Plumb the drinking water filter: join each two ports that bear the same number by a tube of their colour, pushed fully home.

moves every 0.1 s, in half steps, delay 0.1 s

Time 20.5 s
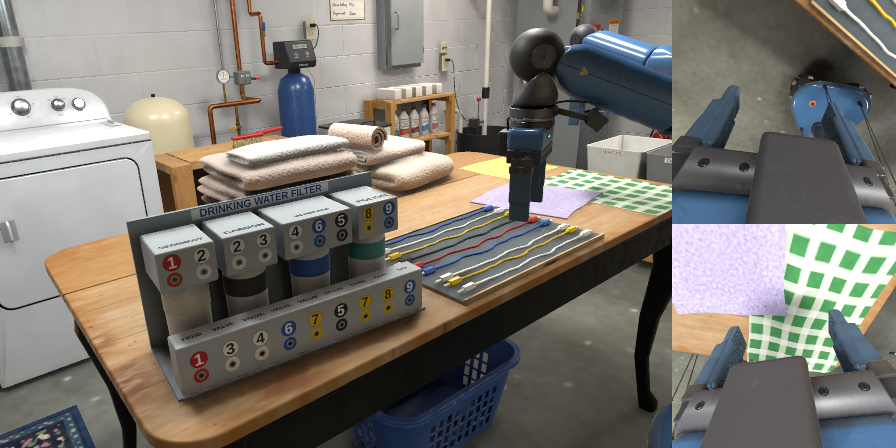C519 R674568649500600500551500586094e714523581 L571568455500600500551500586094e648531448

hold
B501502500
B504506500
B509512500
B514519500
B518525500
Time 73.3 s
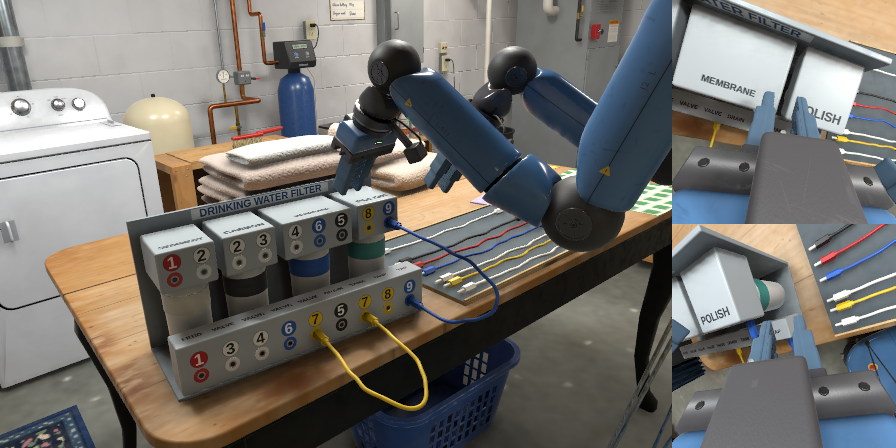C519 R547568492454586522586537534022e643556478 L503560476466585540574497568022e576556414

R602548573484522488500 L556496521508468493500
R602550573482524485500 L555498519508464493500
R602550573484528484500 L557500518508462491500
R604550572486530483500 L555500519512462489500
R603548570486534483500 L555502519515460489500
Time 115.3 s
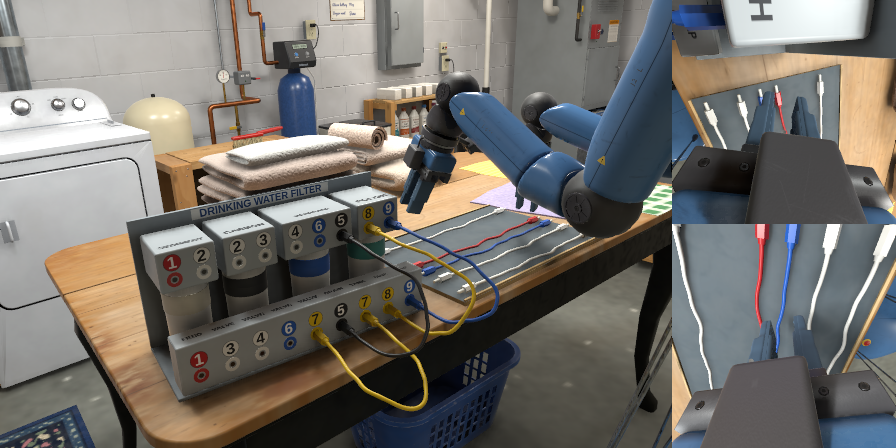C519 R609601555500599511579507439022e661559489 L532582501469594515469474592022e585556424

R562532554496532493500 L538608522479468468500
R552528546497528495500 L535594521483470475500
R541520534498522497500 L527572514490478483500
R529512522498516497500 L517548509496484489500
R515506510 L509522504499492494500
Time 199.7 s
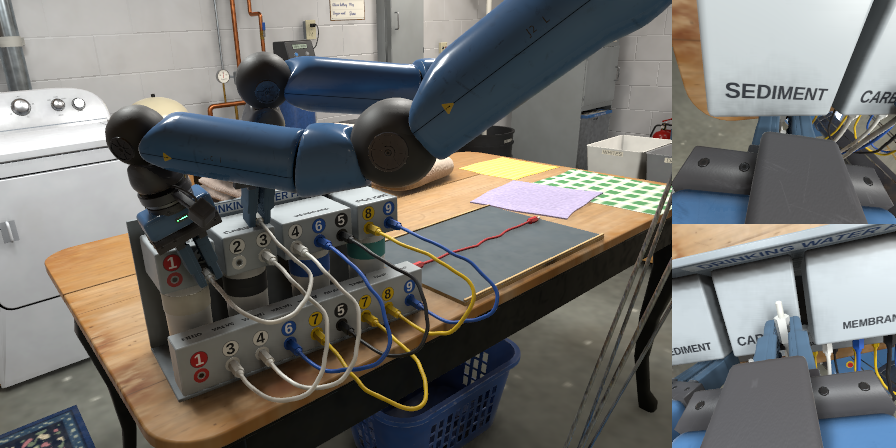C519 R464566455482594530585499552014e552514458 L448580432521595522582471549014e513527399

R500488500
hold
R502498499 L499498498
R507498490 L498488494
R515494476 L499476488502498503500
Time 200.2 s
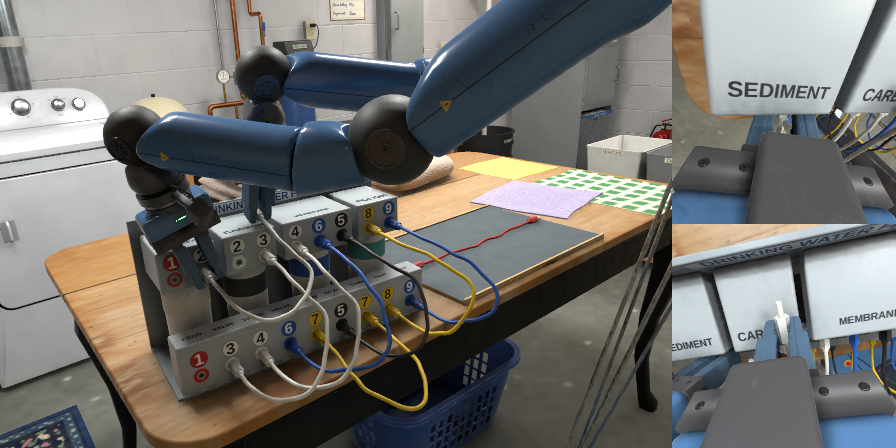C519 R465564454483594530585499552014e552514458 L448580432521595522582470549022e513526399

R526490458498500501500 L491462482505496514500
R532492446495500504500 L483454478509496526500
R529506448490500510500 L476452481516494538500
R520518460485500516500 L469456488519494546500
R512530473478500521500 L461462502514496542500
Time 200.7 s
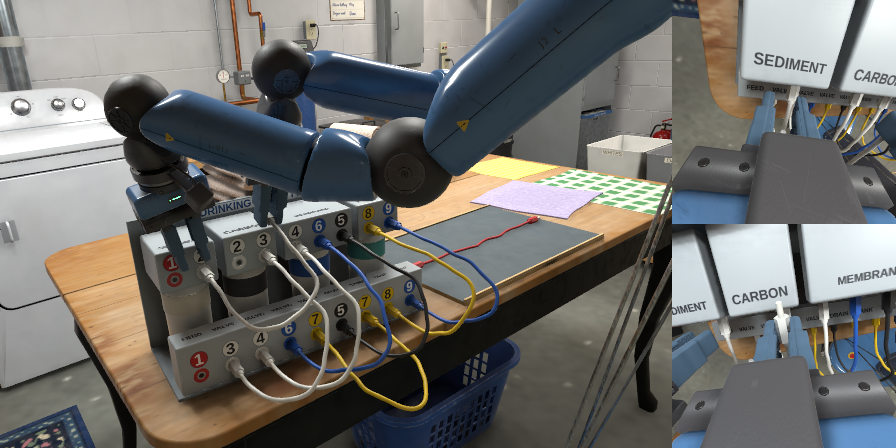C519 R471564443477594524585507552014e560524455 L443569427498595532585485551022e521536393

R507536482476500525500 L460470517506498531500
R503534488478500524500 L462486536495500514500
R502528489482498519500 L465502546488500501500
R501516492490498510500 L475508536
R500508497495500504500 L487508520496500498500
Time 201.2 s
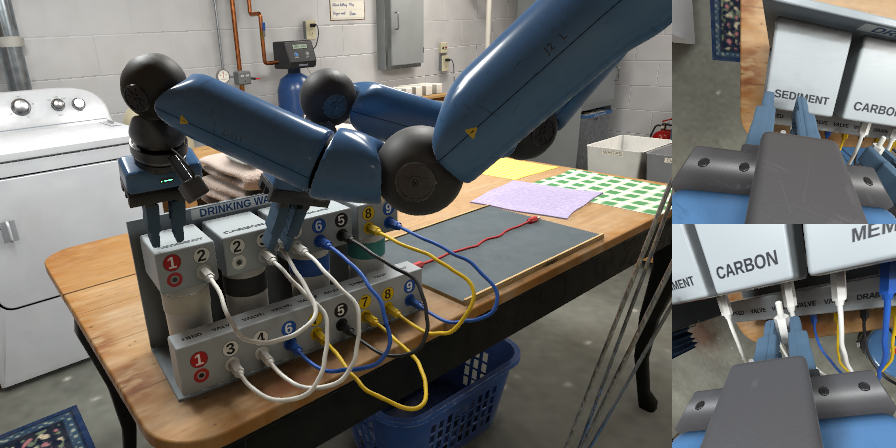C519 R473573438459591507581533549014e571537459 L433564435481593531586500551022e518532398

R500502497498500501500
L501500502
hold
hold
hold
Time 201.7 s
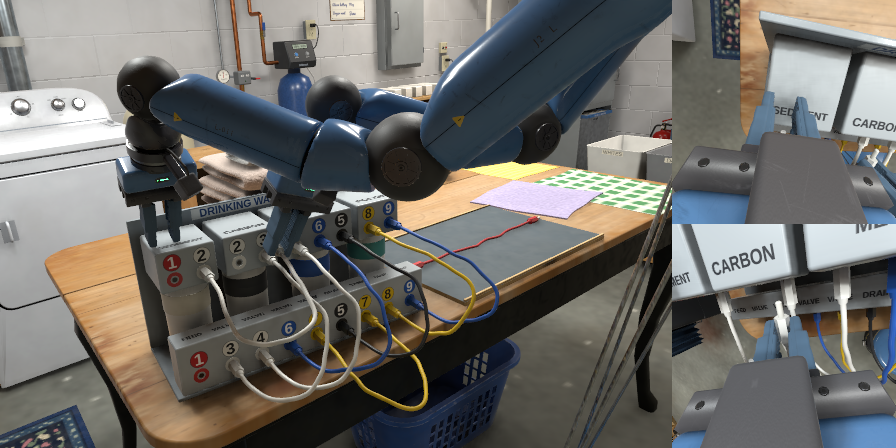C519 R473573438458591506580534549014e571538460 L432565436482594530586500551022e517531399

hold
R502498499
R502498496
hold
hold
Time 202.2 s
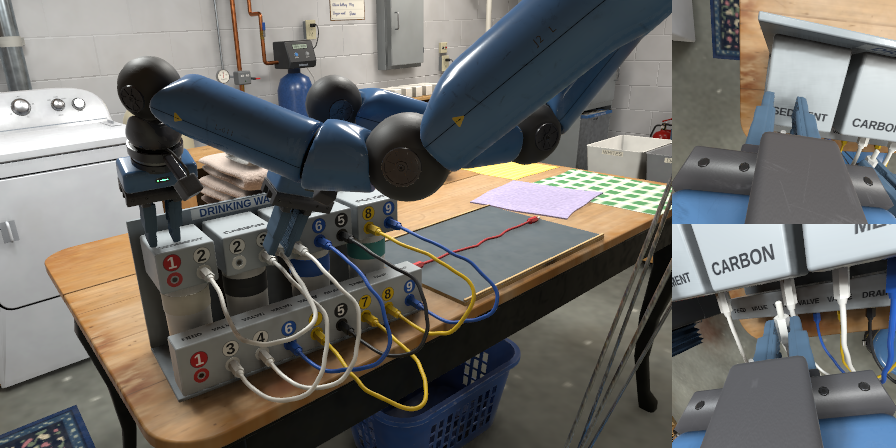C519 R473573438458591506580534549014e571538459 L432565436482594530586500551022e517531399

hold
R486510495493498498500
R473520488488494494500
R460528480484492489500
R456532478482492489500
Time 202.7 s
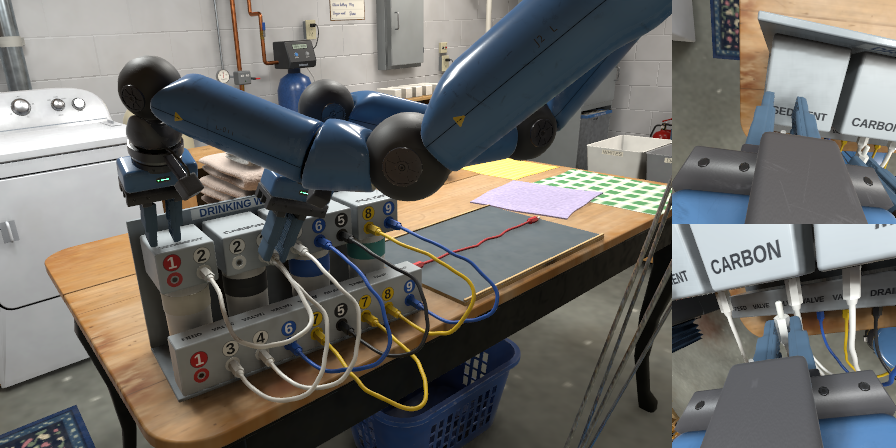C519 R469576436461592499580534549014e566532460 L432565436482594530586500551022e517531399

R468520484487494492500
R486508495493498498500
R494500505 L502498499
R492498513
R489498518
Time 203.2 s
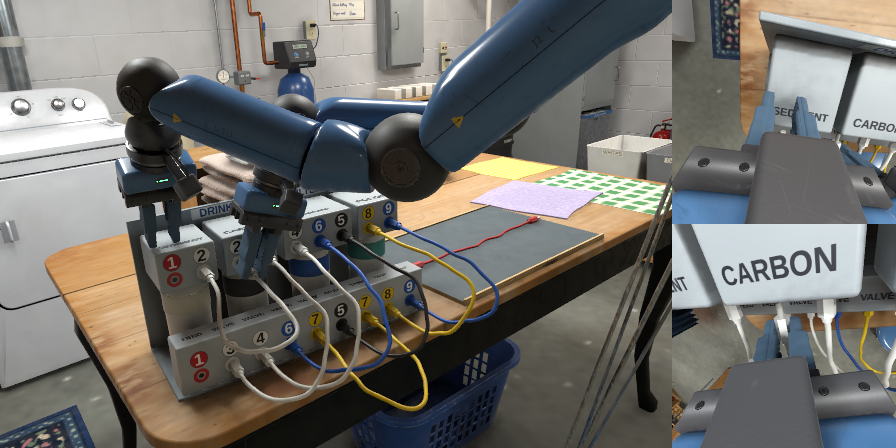C519 R462580434466594490580534549014e560526461 L432565436482594530586500551022e517531399

R487500520
R487500520
R489500518501500502500
R492500516
hold
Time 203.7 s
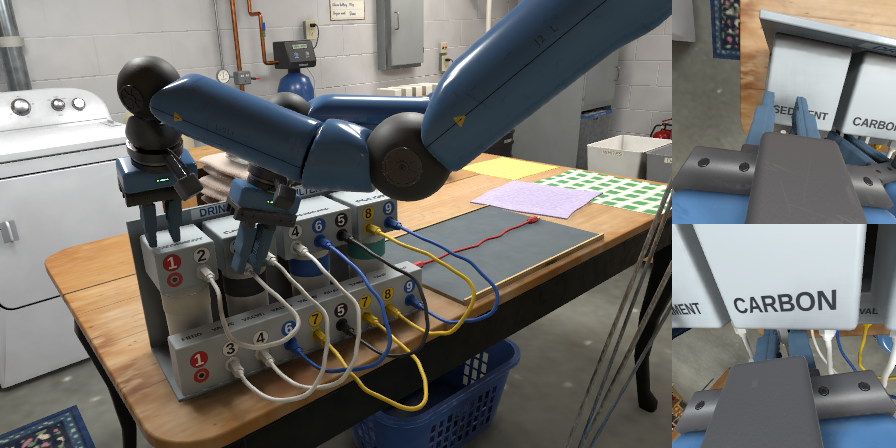C519 R460580438466594490580534549014e558524462 L432565436482594530586500551022e517531399

hold
hold
R491498514 L502516499499498498500
R487498522504502502500 L505528496
R483498528 L503522498499498498500
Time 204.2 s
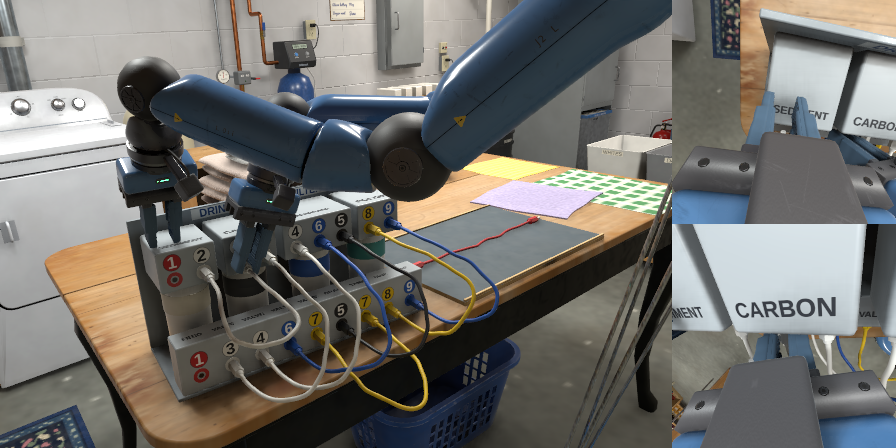C519 R460580438466594490580534549014e558524462 L432566436482594530585500552022e518531399

R480498533504504505500 L503522498
R480498533
R483498528505504504500
hold
hold
R483498528
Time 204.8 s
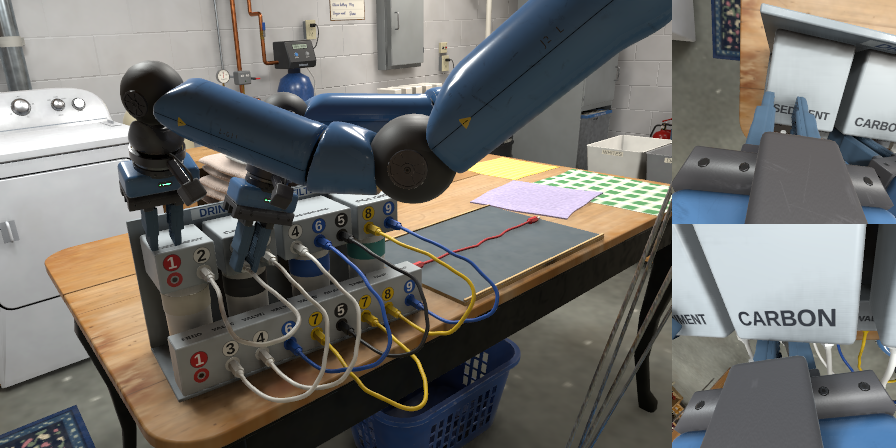C519 R459580439466593490580535549014e557523463 L432566436481593531585500553022e518532399

hold
R489498518504502502500
R494500509503502500500
R499500498500500500500
R504500492
R506502491
hold
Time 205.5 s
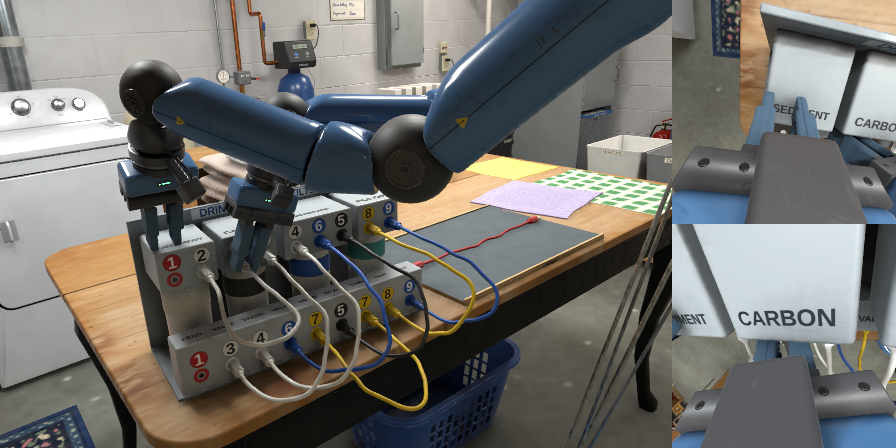C519 R459580439465593490580535549014e557524463 L432566436482594529585500553022e518532399

hold
R503500498499498496510 L502502503
R500500500499498496508 L502486503
R498502501499500498500 L501484502
hold
hold
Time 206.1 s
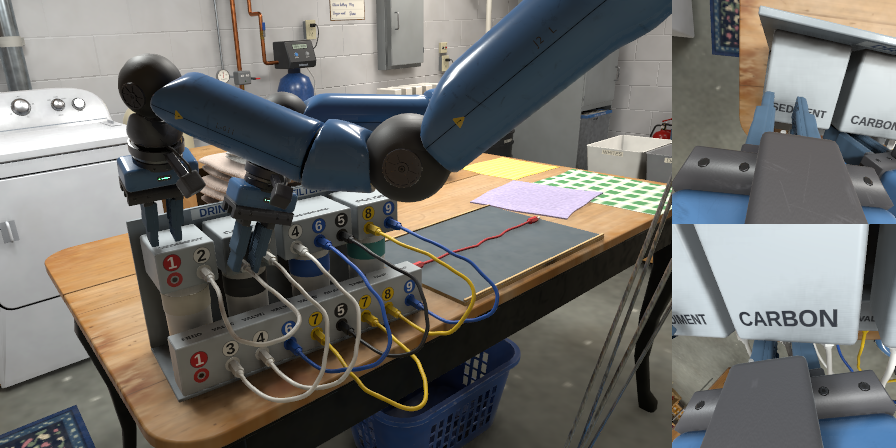C519 R459580439466594490580534549023e557523463 L433565436482594529585500553022e518532399

R503496500 L500498500
R507486500501502502500 L499498498
R512474499505502504500 L499498498503500500500
R517456502512504509500 L499496496508500504500
R523442510519510516500 L501494494512500509500
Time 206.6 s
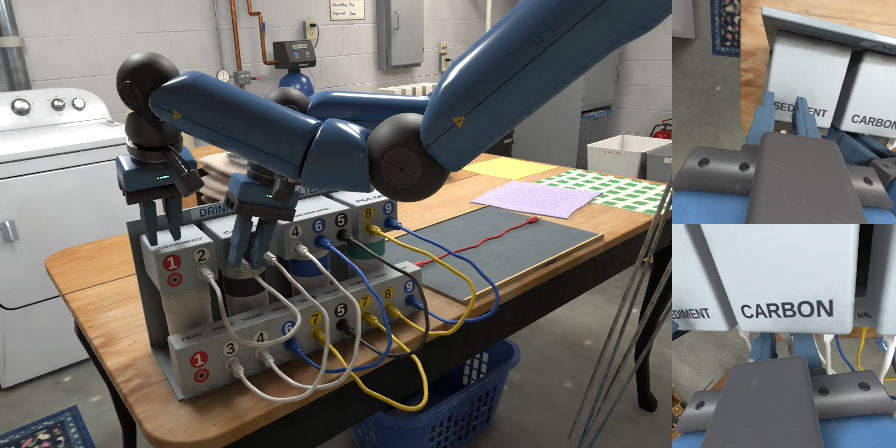C519 R461576440464593493580535549022e560527462 L432564435482593531585499553022e518532398

R535436524527516520500 L510488500515498514500
R548438541528520521500 L524484512517494512500
R568450557522520516500 L543482530514490509500
R583466570516520511500 L557480549512486506500
R594484582506518505500 L569484561508484501500
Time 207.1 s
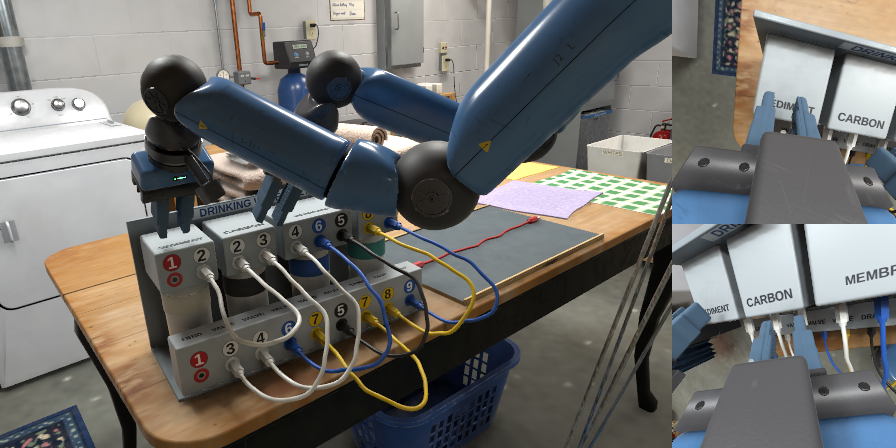C519 R474561450451585518581538544022e576542462 L439561439471586541582500557022e529542397

R601494587500518500500 L574488565504482499500
R602498589496518498500 L573490560503480498500
R602500589496518498500 L571492554504478495500
R602502589496518498500 L569494551505478494500
R602502589496518498500 L566494551505478494500
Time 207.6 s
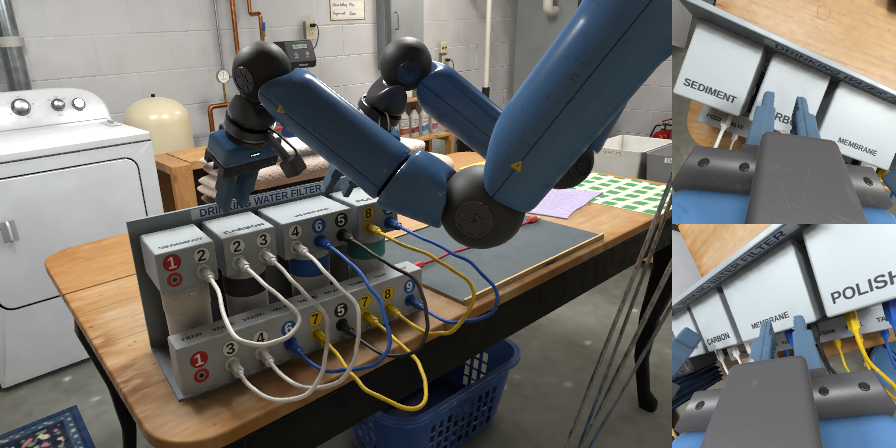C519 R499559471453585524586539532022e592553471 L457558454465585539571497571022e540548402

R602506589498520497500 L566492551506476495500
R599512588496522495500 L565492549506476495500
R599520588495522496500 L565494549505476494500
R598530587495522496500 L563494547507474492500
R595540583494522495500 L561492547510474493500
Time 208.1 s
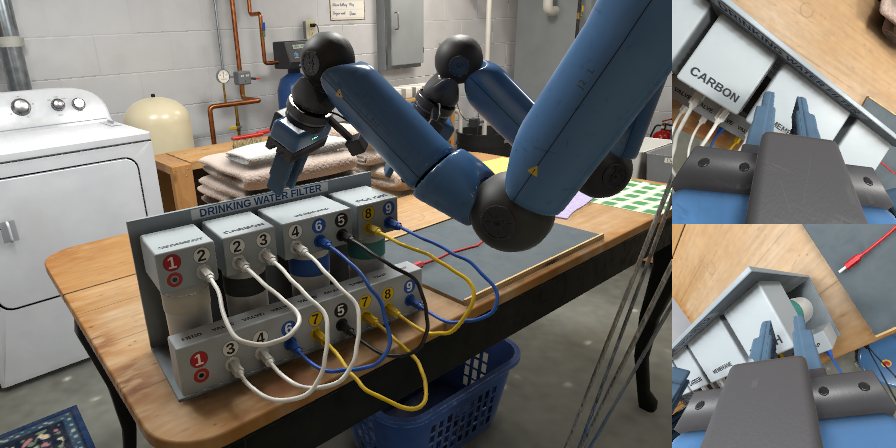C519 R526561495459587528591539513022e613560479 L475556468461585535553489584022e550551407

R595548583492522493500 L562494546510472493500
R595550583488522491500 L562494546510472493500
R594550582487524490500 L561494547511472492500
R593550580486524488500 L561494547511470492500
R593552580486524488500 L561494547513470490500
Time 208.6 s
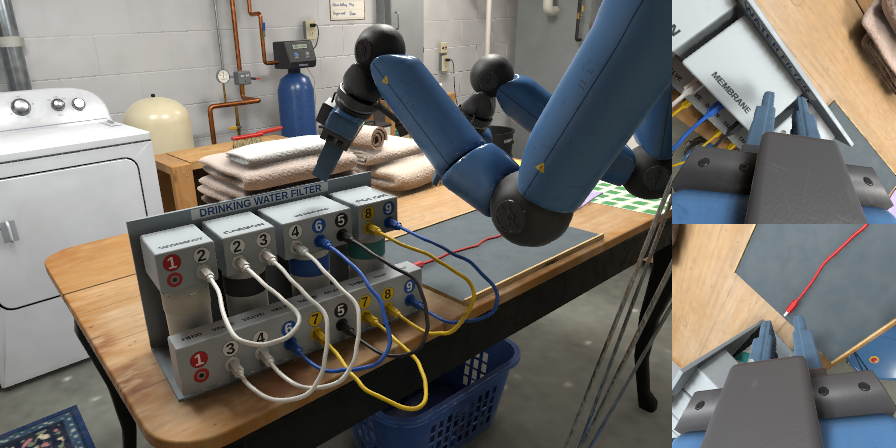C519 R552574517471592527594533490022e634561477 L492554481457585532527478594022e558552412

R593552583486526488500 L561494547514470489500
R593550583488530487500 L562496546514470489500
R593550583488530487500 L562498546516470488500
R594550582488530487500 L561500547518468487500
R590548580489532486500 L559506545518470487500
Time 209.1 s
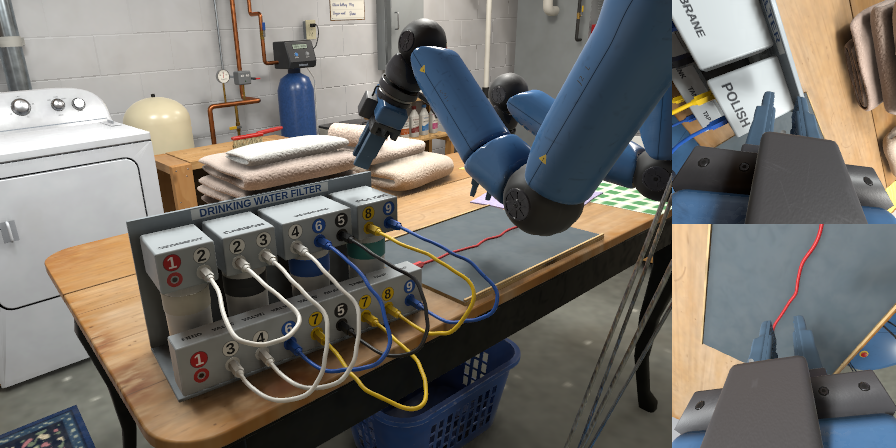C519 R580589542488598518590518460022e633561473 L511553495457585531493463593022e565551420

R585546576490532487500 L557520542516472488500
R577542569493528490500 L552544539510476487500
R569536561494526492500 L545568534506480485500
R560530553495524494500 L539594528496482481500
R553526547498520494500 L534616525488484477500
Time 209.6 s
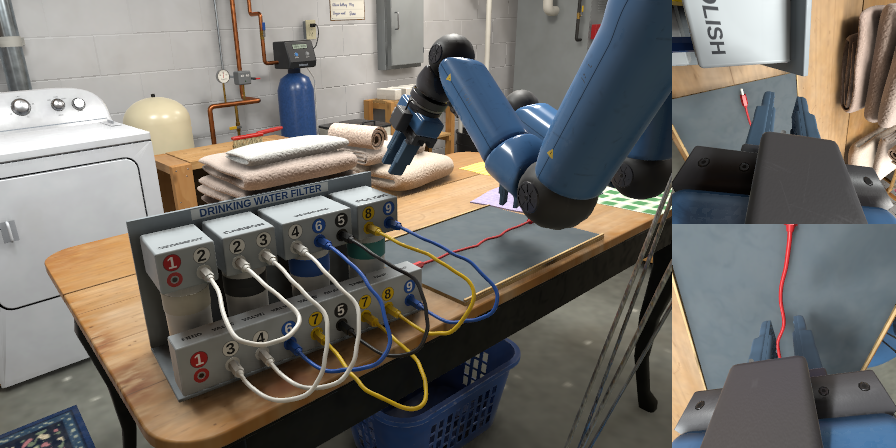C519 R602601560501599511577506436022e628561482 L525565506460587529467457584022e570551422

R548526544498520494500 L530624523480484473500
R546526541496520495500 L531624522473484468500
R542522539498516497500 L528612521474484469500
R536518535498514497500 L526600518478486474500
R529514526498512497500 L521580514483488480500
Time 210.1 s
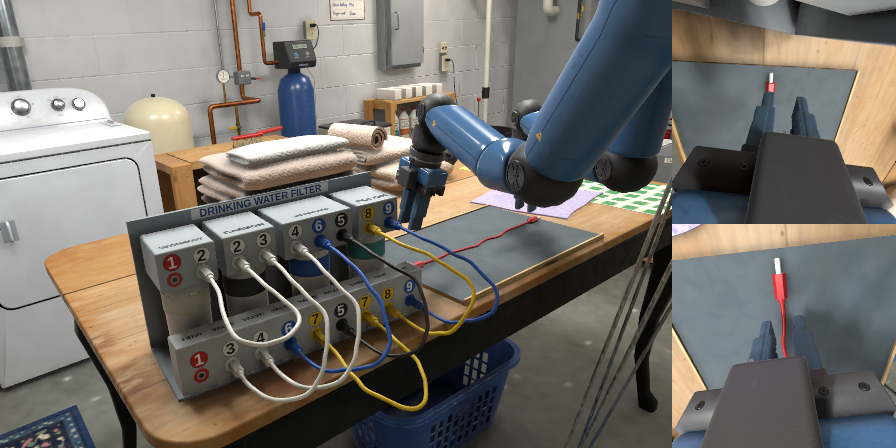C519 R613607571506600507566502424022e627560489 L532595511480598506447484584022e567544432

R523510518500510497500 L517560510486490485500
R516506511502506499500 L511536504493492490500
R506502505 L504516502
R501500502500502500500
hold
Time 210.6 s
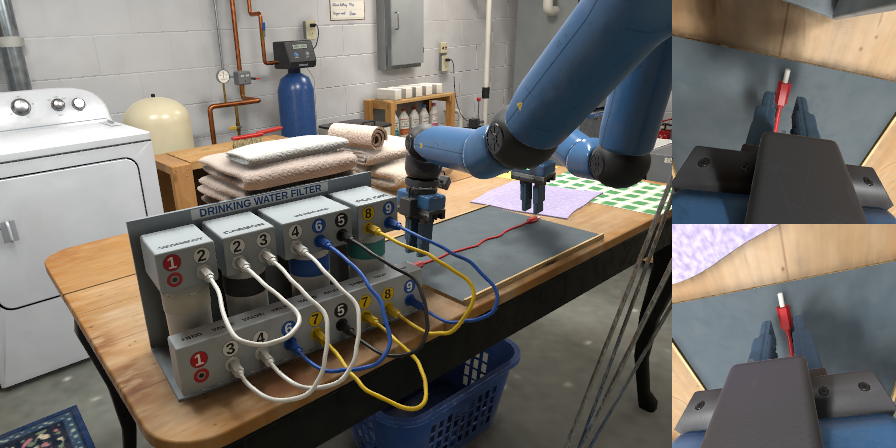C519 R619610575508600506559500420022e627560493 L536610514492599494439500579022e564535443

hold
R500510497 L500510497499502498500
R500520497500498500500 L500520497
R500530500 L500530500500504500500
R500534500500498500500 L500534500
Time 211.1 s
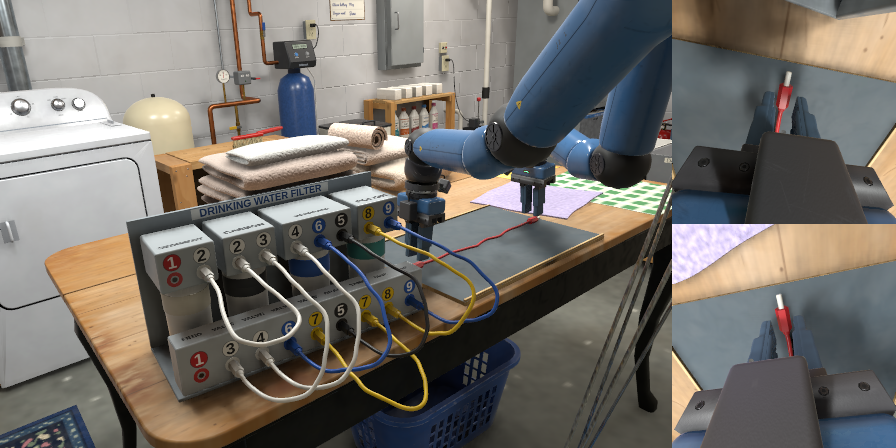C519 R619612575508600506559500420022e627560493 L536612514492600494440500580022e564534443

R500528500 L502528499500502500500
R499516498 L502516499
R499506498 L500506500
hold
hold
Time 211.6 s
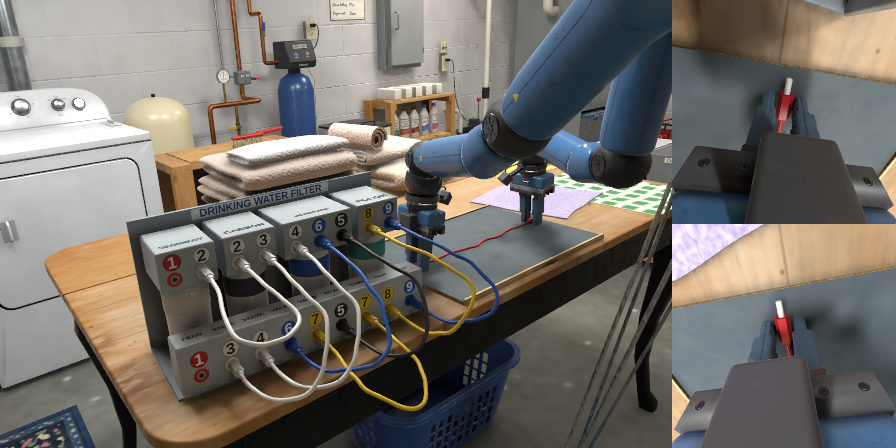C519 R619618575508599506560500420022e627560493 L536618514492600494442500581022e563532445

R500504500500500500478 L500504500500500500478
hold
hold
hold
R498504501500500500500
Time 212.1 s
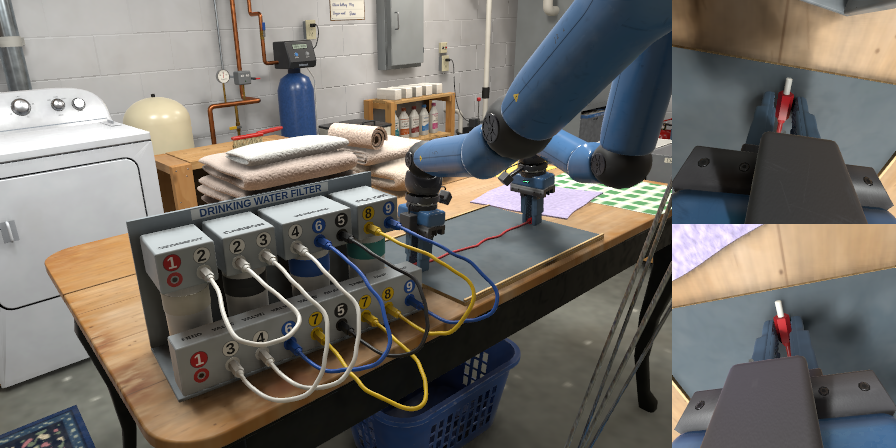C519 R619618575508599506560500420015e627560492 L536618514492600495442500581022e563532445

hold
hold
hold
R497492500500498500500 L500490497500502500500
R494480495 L500474493498504501500
R488468484500494500500 L500456480501508504500
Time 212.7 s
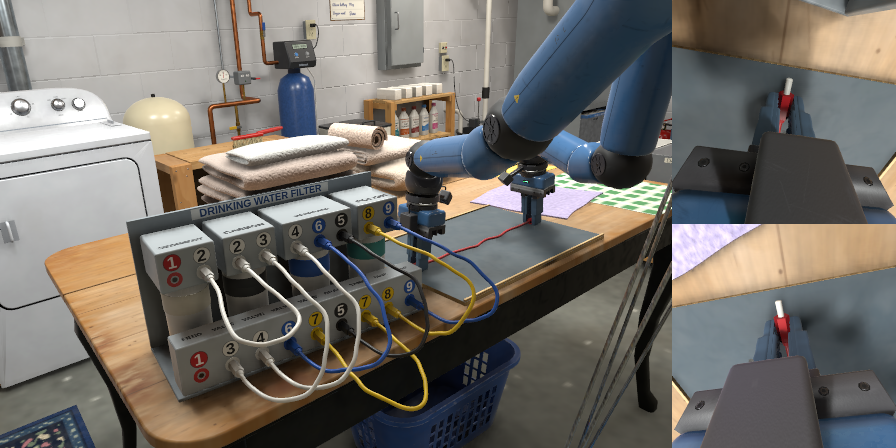C519 R619616575508599506561500421014e627560492 L536616513492600494442500582014e564535443

R482464473502488499500 L501442464502512506500
R477464462503486498500 L501438449503516508500
R469468456503482498500 L501434439506518511500
R464472452503480498500 L501434432506520515500
R462476446503478498500 L502432426509524518500
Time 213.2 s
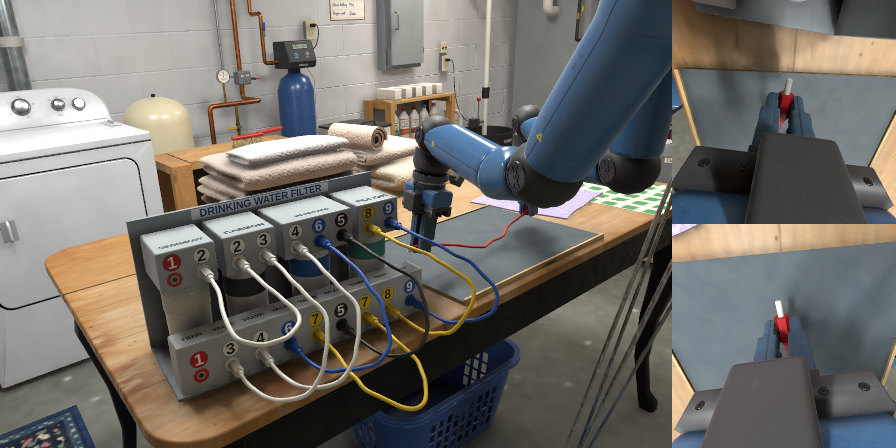C519 R613608567509599509569501428014e627561485 L537602503485599499453494588014e569547427

R458476441503476498500 L503428420511526522500
R453474435503474498500 L501424414512526523500
R450472430503474498500 L498418411514526525500
R445472424504472499500 L489420416512526526500
R440470417507468500500 L478430424506528525500
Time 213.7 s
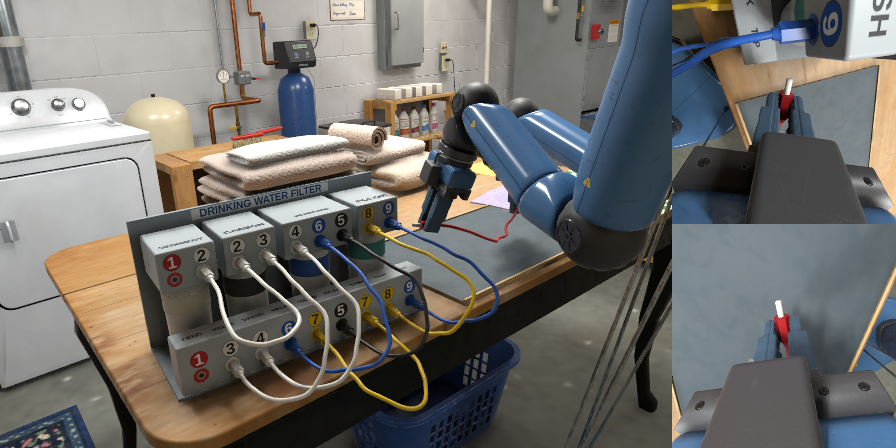C519 R599600548509598516585501448014e634560470 L537579479466592518481474595014e578560397

R435466411507468500500 L465448436501530522500
R429464406507468500500 L454466449496532518500
R427464403508466501500 L449482456491534514500
R425464401510466503500 L446492458487536512500
R425462401512468506500 L446498458487534510500
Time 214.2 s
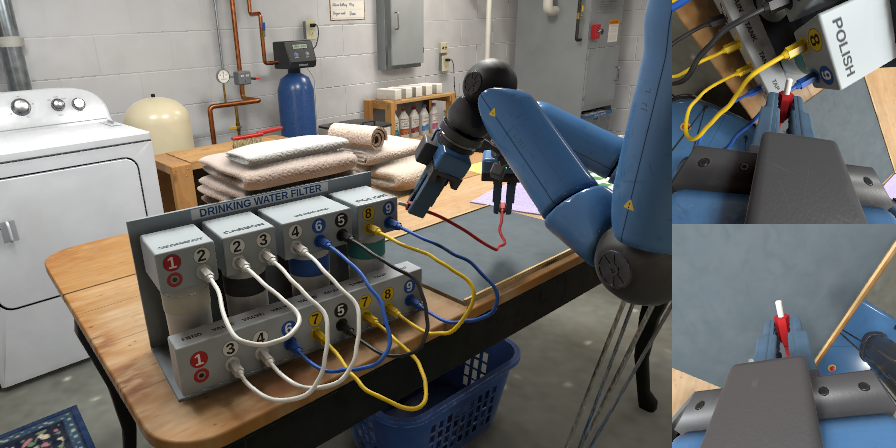C519 R581591523503596527597503477014e646559471 L526569463458586529515475596014e580561386

R426462398513470510500 L446500458488534507500
R425462397515472514500 L446500455488534507500
R423460398519474518500 L446500455490532507500
R420460400520474520500 L446500458492530506500
R417462403520476517500 L445500457494530505500
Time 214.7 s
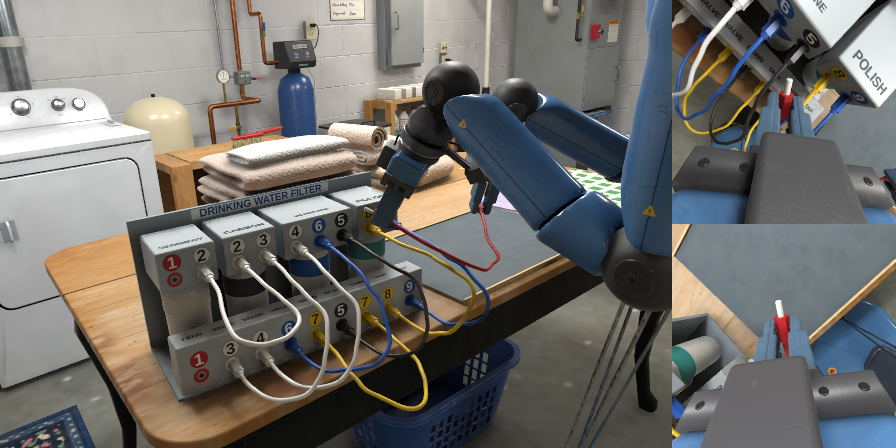C519 R561580495483590541599516506014e641560481 L511569451462587533546487588013e580561384

R412460406518478514500 L445500457495528504500
R405460414517478510500 L443500455495528504500
R397458423516480505500 L441498455495528504500
R392458433514480502500 L442500456497526502500
R389460449509480498500 L445500457497522502500
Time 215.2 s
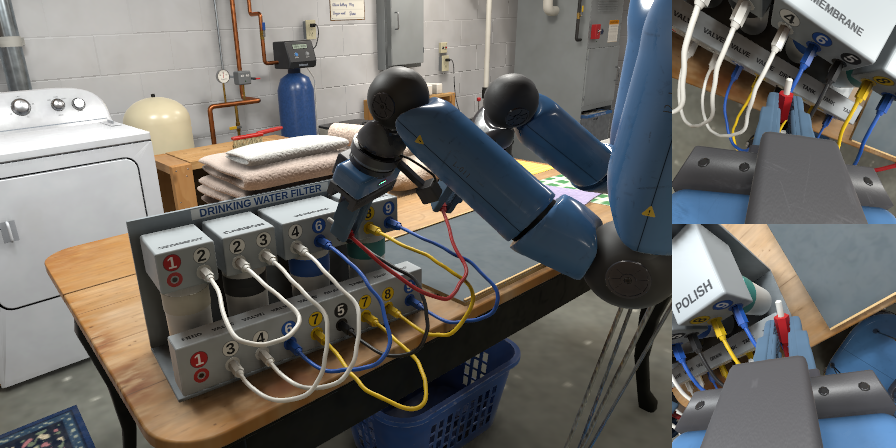C519 R535569471466579550593522529014e615560472 L495568439469587539568492573013e572560386

R385464464504480492500 L448500457498520501500
R382468483498480487500 L450500460498520501500
R380476503491482482500 L452504463497518500500
R381486515488484477500 L456508465496514498500
R384492519485486476500 L459510468495512496500
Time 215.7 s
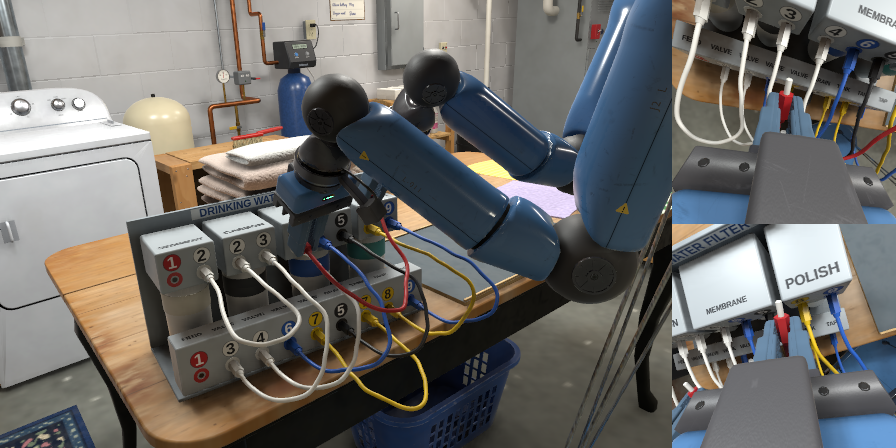C519 R503560466468584544589511545014e585548464 L481569428477588542581493558013e560558387

R402496519486488481500 L465508474495510496500
R423500518488490484500 L474506479496508498500
R452502513491494492500 L485504486
R478500507495498496500 L494502492498502501500
R494500502 L500500497
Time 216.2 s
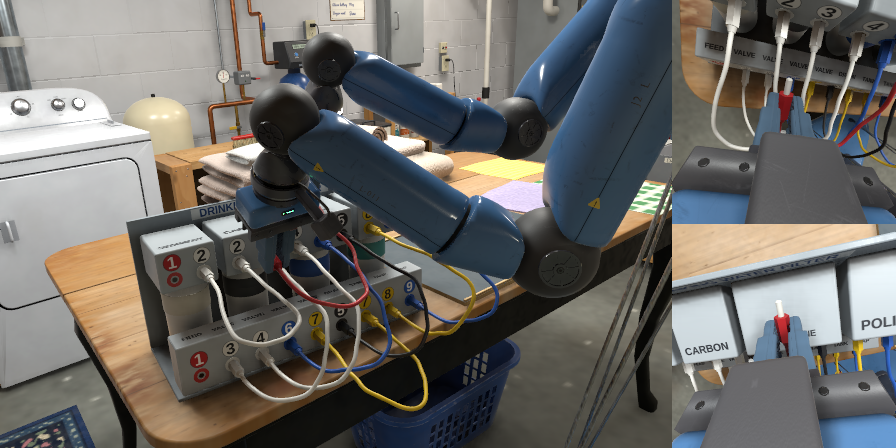C519 R482560469478592533585502552014e568536466 L473571422482589541585493553013e554556387

R500500500
hold
hold
B500502500
B504510500
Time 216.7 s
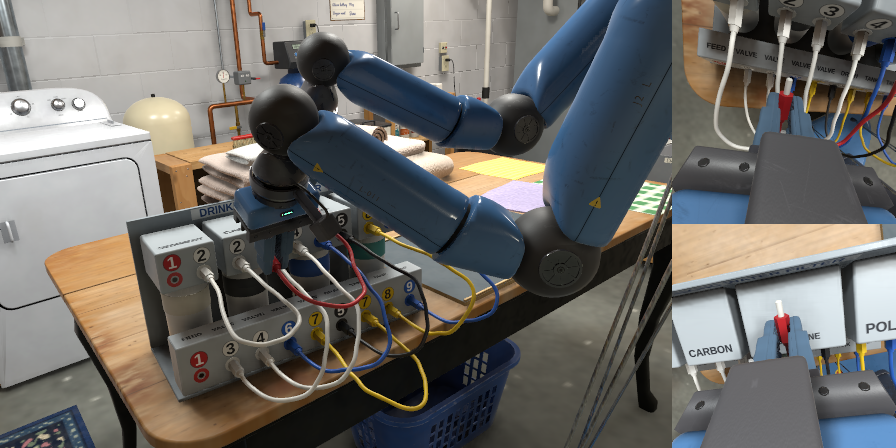C519 R481560470478592532585502552014e567536466 L473572422482589541585494552013e554556386

B512523500
B519536500
B523544500
B523545501
L495502496 B520540501
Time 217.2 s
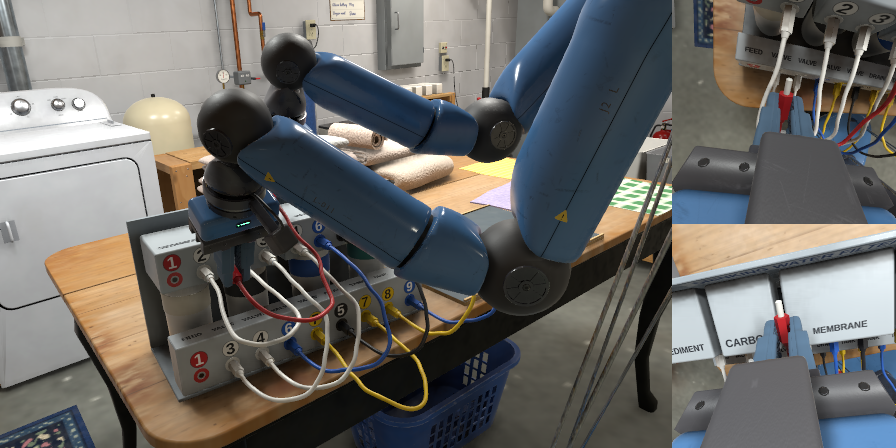C519 R467560458478592532585503552014e555536457 L459572411481589541585494552013e542556377

B514528500
B507513499
R513492510 L514490509498500501500
hold
L504496505
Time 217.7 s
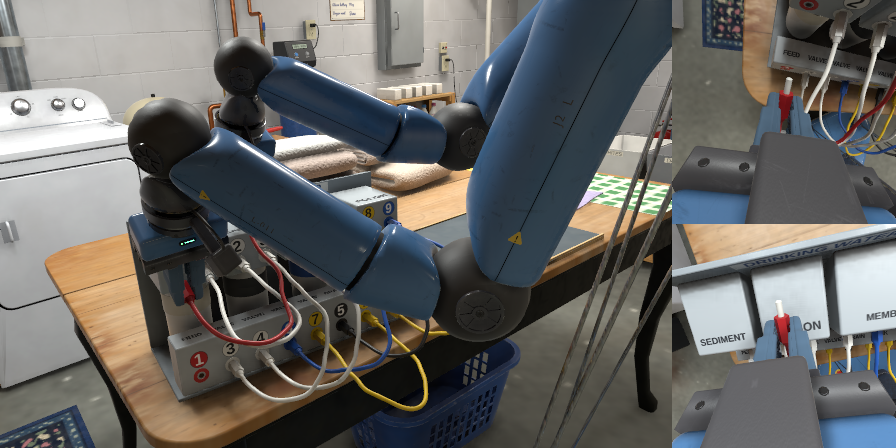C519 R458560452478592532585503552014e543535448 L450571404482590541585494552012e530556368

hold
hold
hold
hold
hold
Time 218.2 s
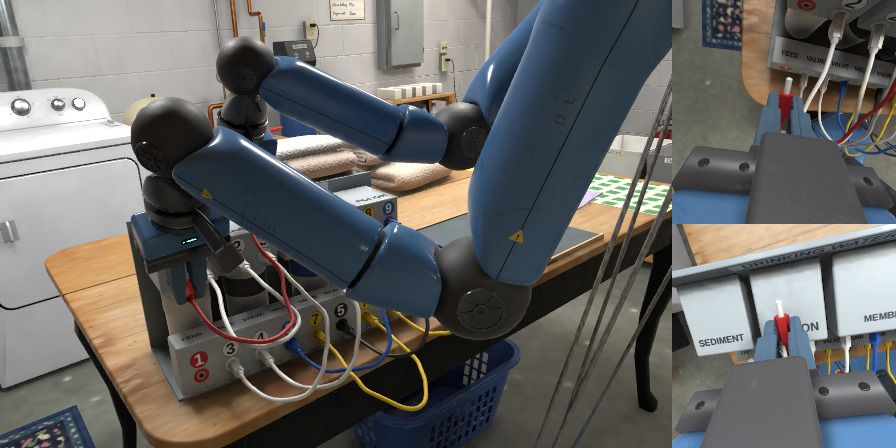C519 R457560451478592532585502552014e543535448 L449572403482589541585493552012e530556368

hold
hold
hold
R499500498503500500500 L499516498499500496500
R500500500 L500536500494502489500
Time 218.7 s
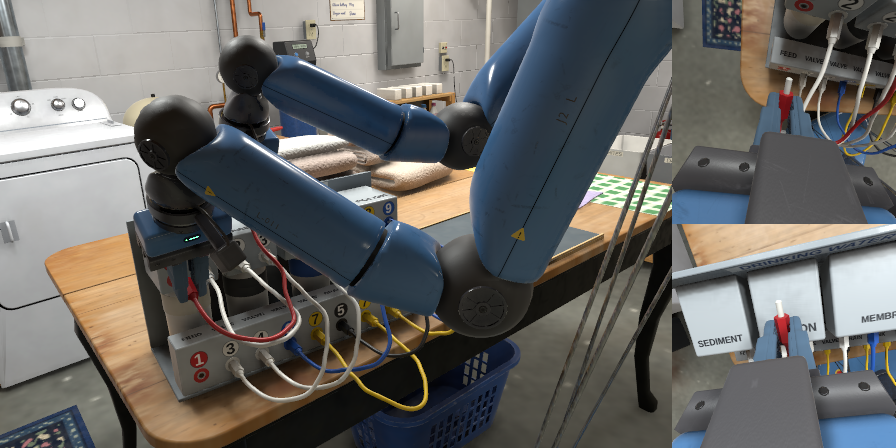C519 R457560452478592533585502552014e543536448 L449573404483590541585493552012e530556368

R500500503503500500500 L501560502490502480500
L500584503487504472500
R500500503499500498500 L500598503483506468500
R500502503496502495500 L500602503482506466500
R500500503495502494500 L500582503486506471500
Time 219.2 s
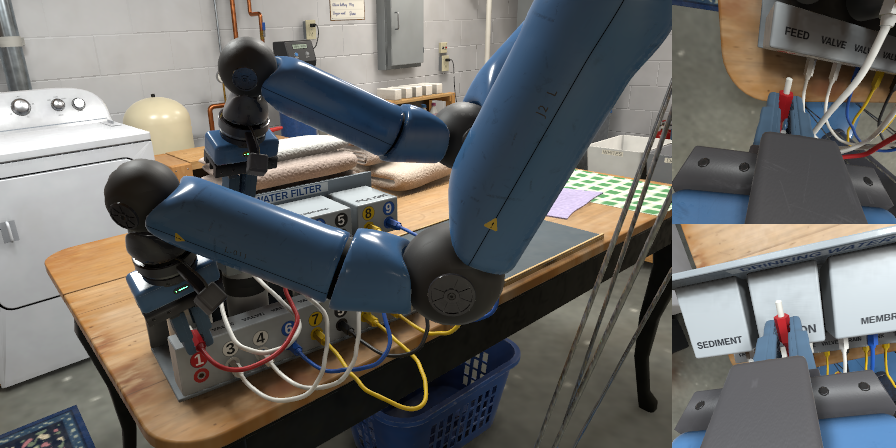C519 R457560452478592533585501552014e543535448 L449593404506595530584479551012e524554370

R500498503495500494500 L500556500490506480500
L502530499494504489500
R503500500497500500500 L503510500
hold
R500498500
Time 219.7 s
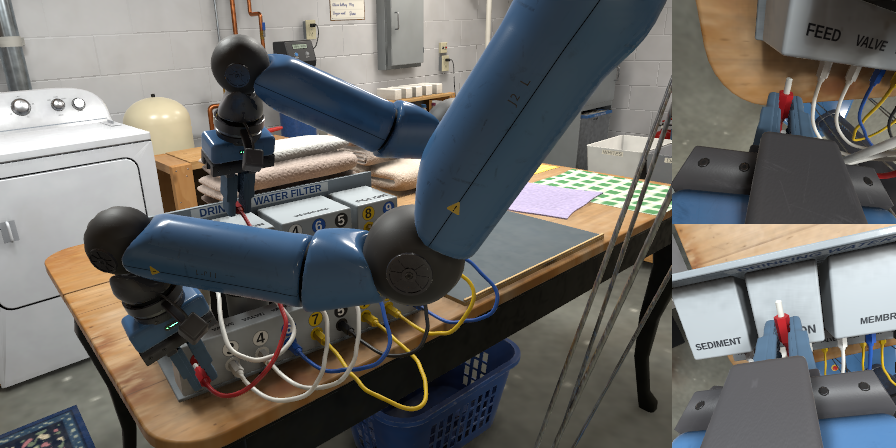C519 R457560452482594530586500552014e542534449 L449604405520595523582471549012e516549373

hold
hold
hold
hold
R502506499 L502514506
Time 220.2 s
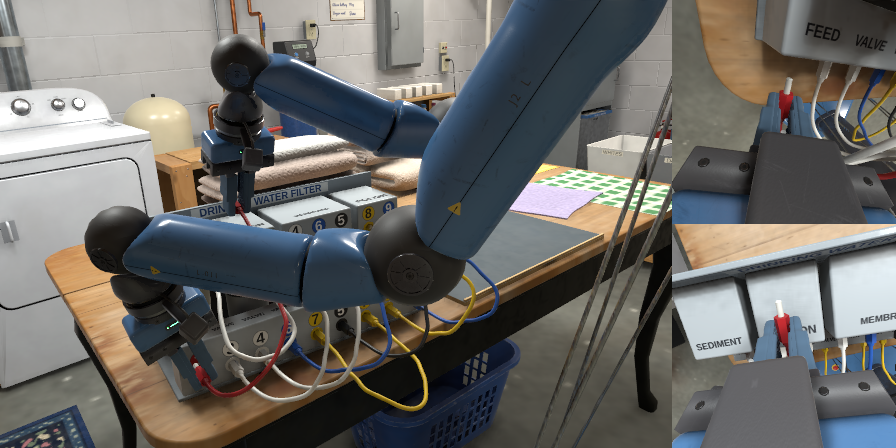C519 R457560452482594530586500552014e541534449 L449604405520595524582471549012e516550373

R503514498 L505532514
R503520498 L505540516499500498500
R500520497 L505538516
R500514497 L499522518
R502508499 L493508518
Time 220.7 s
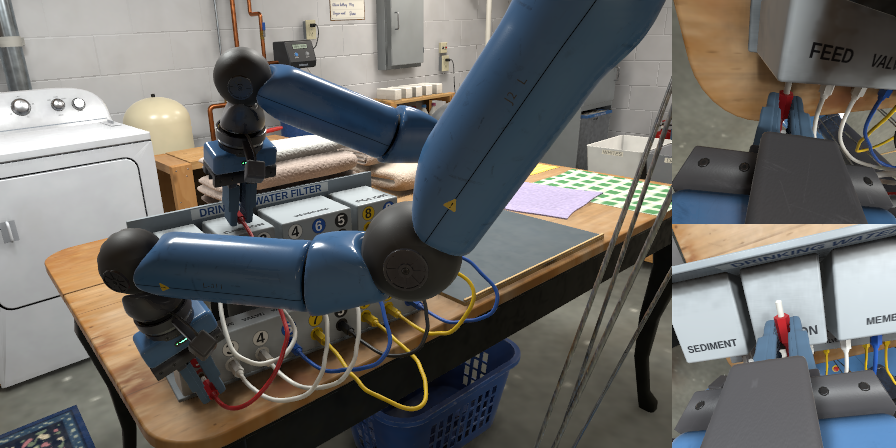C519 R457565452482594530586500552014e543535449 L450613409521595523581470550012e515549375

L489500518
L489498518
L489498518
L487498522502500503500
L489498516
